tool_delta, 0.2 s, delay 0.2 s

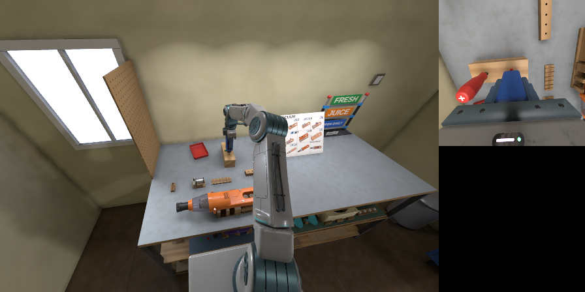R 67 584 715, 2 100 -1, 11 -1 -99, 42. Base. Head -10 40. Camera 1528, 0 64 76, 100 0 0

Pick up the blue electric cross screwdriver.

R501501449500500500489 E500500
